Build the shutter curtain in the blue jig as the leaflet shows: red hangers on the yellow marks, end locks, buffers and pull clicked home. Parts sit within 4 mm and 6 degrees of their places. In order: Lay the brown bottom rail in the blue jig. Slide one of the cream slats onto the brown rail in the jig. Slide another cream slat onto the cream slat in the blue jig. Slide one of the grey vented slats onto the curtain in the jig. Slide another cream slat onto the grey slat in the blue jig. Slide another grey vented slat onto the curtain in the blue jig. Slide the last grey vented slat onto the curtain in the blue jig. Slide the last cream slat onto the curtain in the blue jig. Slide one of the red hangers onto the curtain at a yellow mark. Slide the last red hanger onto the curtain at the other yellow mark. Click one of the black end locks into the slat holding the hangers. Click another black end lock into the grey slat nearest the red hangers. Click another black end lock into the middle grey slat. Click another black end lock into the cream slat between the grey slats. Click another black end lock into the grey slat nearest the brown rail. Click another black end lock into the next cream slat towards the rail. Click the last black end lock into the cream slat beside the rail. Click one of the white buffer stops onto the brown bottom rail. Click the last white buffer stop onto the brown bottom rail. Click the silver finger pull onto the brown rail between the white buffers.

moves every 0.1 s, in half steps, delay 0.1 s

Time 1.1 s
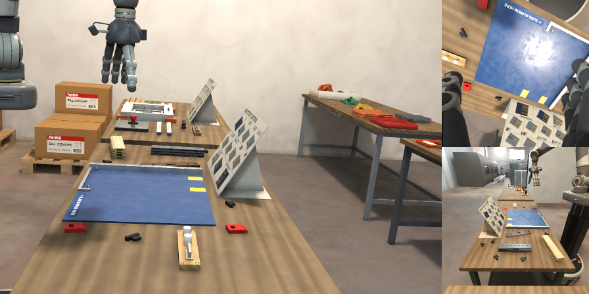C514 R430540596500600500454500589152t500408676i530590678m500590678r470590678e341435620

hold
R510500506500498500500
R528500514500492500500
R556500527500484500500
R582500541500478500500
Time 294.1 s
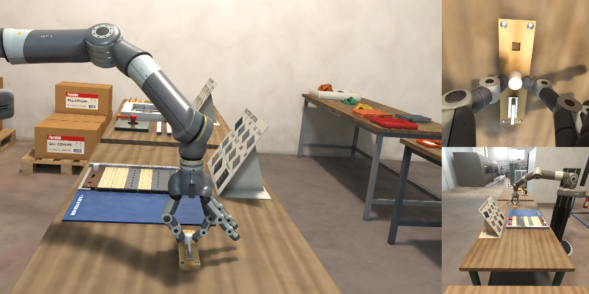C514 R489628531503600500599497512017t500478675i530620661m500519677r470617664e419516588

R500492500i500492506r500496503
R500478500i500492506r500498501
R494468508i500492505
R481468521i500492505
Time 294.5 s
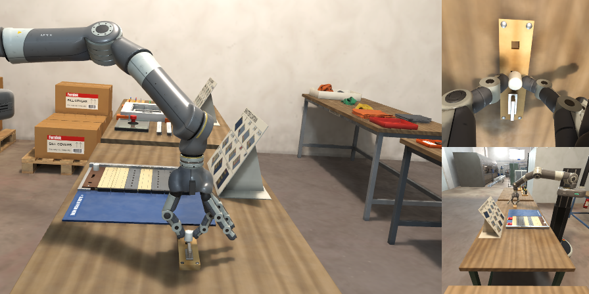C514 R489625531503600500599497512016t500479675i530611668m500518677r470607671e419514588

R463474540i500492505r500502498e485460552
R443480565i500492505e475450578
R426486582500500500500e466442587
R420490591e459442588
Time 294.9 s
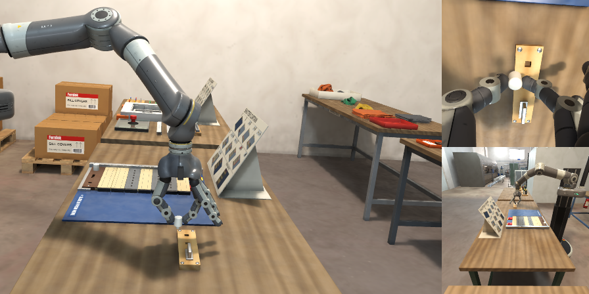C514 R479620542504600501599496512016t500479675i530601674m500518677r470602674e415505599

R416494592e453448585
R415496593
R416498595
R416498595
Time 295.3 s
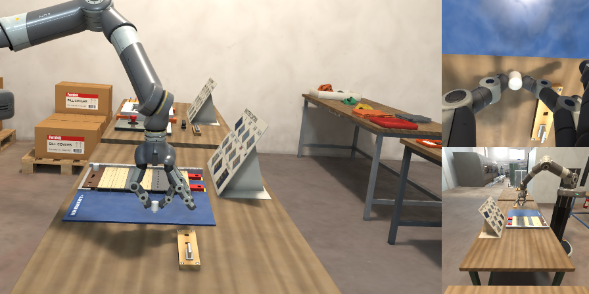C514 R461619563505600501599495512016t500479675i530600675m500518677r470602674e404492618

R416500595e437464570
R418500593e434470570
R416498592
R416498592
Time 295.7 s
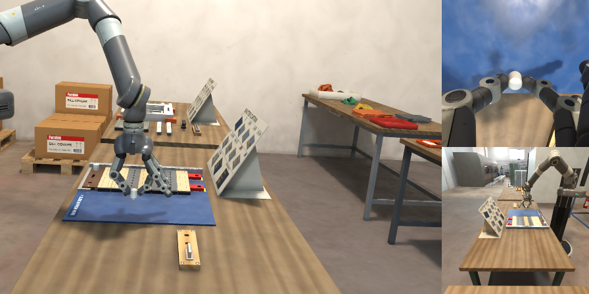C514 R442618584505600500599495512016t500479675i530599675m500518677r470602674e390483634

R418498593
R418496593e415474552
R416496592
R416496592
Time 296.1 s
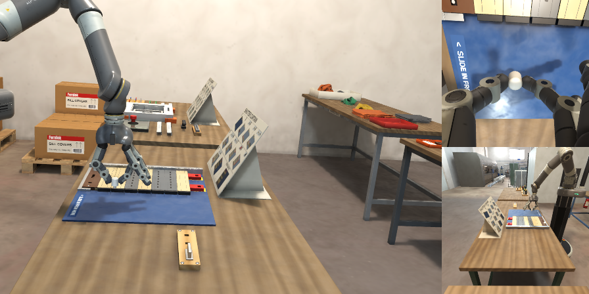C514 R423618605504600500599496512016t500479675i530599675m500518677r470602674e372476645

R418496593
R419496592500500500500
R428496581e409488525
R441498563e427494519
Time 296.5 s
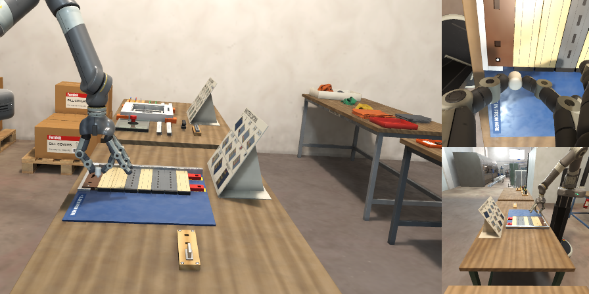C514 R405617626505600500599495511016t500479675i530599675m500518677r470602674e350470653

R462508541
R485522519
R497524506
hold
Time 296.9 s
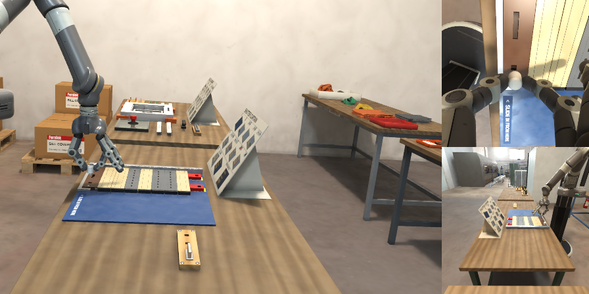C514 R398620633505600500599495512016t500479675i530599675m500518677r470602674e340471657

hold
hold
hold
R501512501
